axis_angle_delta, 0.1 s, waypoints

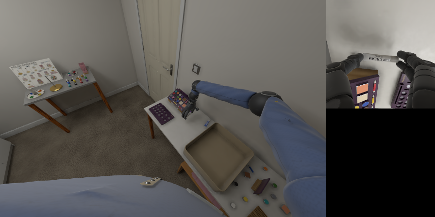R 855 0 78, 1 0 -100, -85 53 -1, 91, tips 0 -58 177, 15 54 178, -15 57 178. Base. Camera 133 22 967, 61 21 -76, 33 -95 0

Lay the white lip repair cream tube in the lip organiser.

position: -0.5 -1.1 1.1; rotation: -0.71 0.57 0.41 0.6; gripper: 7.7; thumb: 0.0 0.4 0.0; index: 0.0 -0.2 0.0; middle: 0.0 -0.4 0.0
base: 0.0 0.0 0.0
